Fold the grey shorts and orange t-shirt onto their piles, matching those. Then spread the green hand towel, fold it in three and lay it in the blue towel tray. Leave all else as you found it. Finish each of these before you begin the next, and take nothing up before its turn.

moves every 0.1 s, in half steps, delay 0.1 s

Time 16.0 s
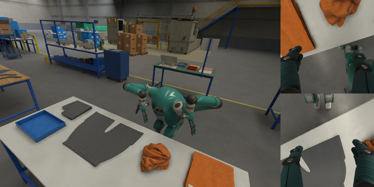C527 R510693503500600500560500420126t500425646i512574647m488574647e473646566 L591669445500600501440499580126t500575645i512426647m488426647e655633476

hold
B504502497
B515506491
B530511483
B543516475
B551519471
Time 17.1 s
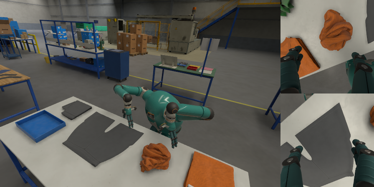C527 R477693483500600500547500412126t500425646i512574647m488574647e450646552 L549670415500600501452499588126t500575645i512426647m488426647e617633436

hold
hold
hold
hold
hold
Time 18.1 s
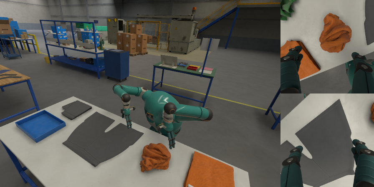C527 R477693484500600500547500412126t500425646i512574647m488574647e450646552 L548670415500600501452499588126t500575645i512426647m488426647e616633436

L496502501501500502500
L489504502503500505500
L481506503503500508500
L473506503505502511500
L466508506507502514500
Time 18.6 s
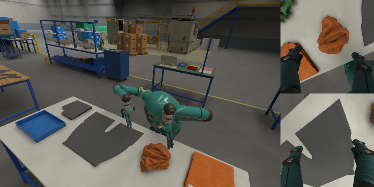C527 R477693484500600500547500412126t500425646i512574647m488574647e450646552 L544671416495600503453494588126t500575645i512426647m488426647e616634434

L459508508508500516500
L453508512510500519500e493506490
L445508515513502523500e493506490
L439506516514500524500
L434504517516498528500
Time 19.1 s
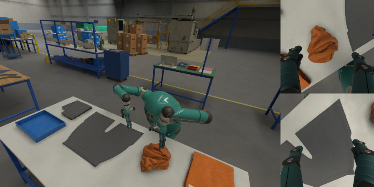C527 R477693484500600500547500412126t500425646i512574647m488574647e450646552 L530672419476596514456477587126t500575645i512426647m488426647e613637431

L428500519518498531500
L423496522519498533500
L420492524522496533500
L417486523525492534500
L414478523529490536500
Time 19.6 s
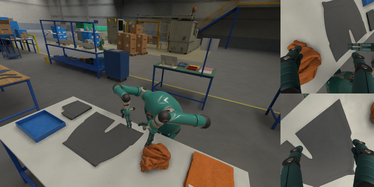C527 R477693484500600500547500412126t500425646i512574647m488574647e450646552 L508670426449580530464448578126t500575645i512426647m488426647e609642424

L413472524531490537500
L413468521533488536500
L414462516535484535500
L414458511538482535500
L417456505540480536500
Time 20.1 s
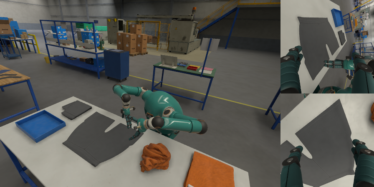C527 R477693484500600500547500412126t500425646i512574647m488574647e450646552 L484660431422547542478417552126t500575645i512426647m488426647e602648418

L420454498544478533500
L424456490546474530500
L426458482546472527500
L429464472548470526500
L433474463550468522500
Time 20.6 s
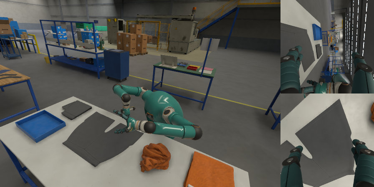C527 R477693484500600500547500412126t500425646i512574647m488574647e450646552 L463648427406507532495400508126t500575645i512426647m488426647e592654412

L435486456552466516500
L440496453552464514500
L444510451550462510500e453520488
L449526448549460506500e449526488
L455546446549460499500e448524491
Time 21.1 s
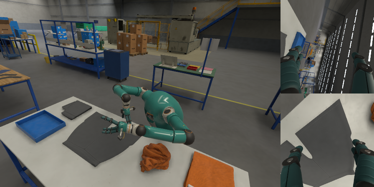C527 R477693484500600500547500412126t500425646i512574647m488574647e450646552 L447649413401490497511408462126t500575645i512426647m488426647e579661408

L463558450548460497500e448522494
L471570457548458492500e447518496
L481578460549456491500
L492580462553454494500
L505580461562450500500e452524500
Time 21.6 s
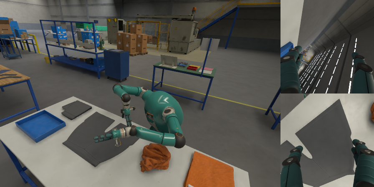C527 R477693484500600500547500412126t500425646i512574647m488574647e450646552 L440668400410506458528433431126t500575645i512426647m488426647e566667407

L519570459567446511500e461518502
L530558459569444521500
L538550460566444528500
L543546467560444532500
L546544472554444534500
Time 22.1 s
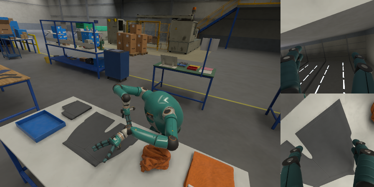C527 R477693484500600500547500412126t500425646i512574647m488574647e450646552 L449684389436527428572489431126t500575645i512426647m488426647e557674407

L548542475552442535500e481522503
L550542481546442534500e479518504
L553546489543440532500e477522505
L552560495544436524500e468522509
L529568507547446502500e448510515
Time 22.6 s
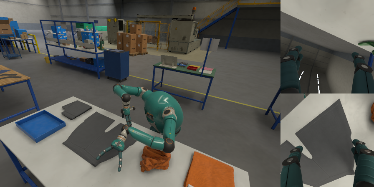C527 R477693484500600500547500412126t500425646i512574647m488574647e450646552 L464698385470548418593534485126t500575645i512426647m488426647e551680409

L495560522544474476500e438494519
L469542533537506461500e439480521
L457524536532522462500e445474522
L458512538531528467500e449468521
L460504538530528473500e458466520
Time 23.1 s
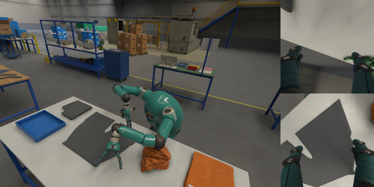C527 R477693484500600500547500412126t500425646i512574647m488574647e450646552 L457709394489578439599508492126t500575645i512426647m488426647e536675414

L463496539528528477500e459464522
L465490538526526481500e460466524
L468486538523524485500e469466523
L471482536521524488500e471468521
L472478533519522492500e475468521
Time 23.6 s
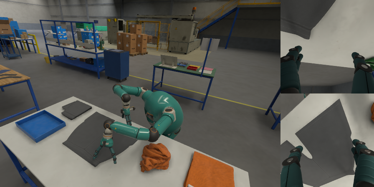C527 R477693484500600500547500412126t500425646i512574647m488574647e450646552 L448706404492592461595495469126t500575645i512426647m488426647e526666420

L475476531518520495500e479472519
L477476527515516497500e482476517
Re502498499 L479478526513514498500e485478517
L481478522512514500500e487476516
L486482519509512499500e492486513
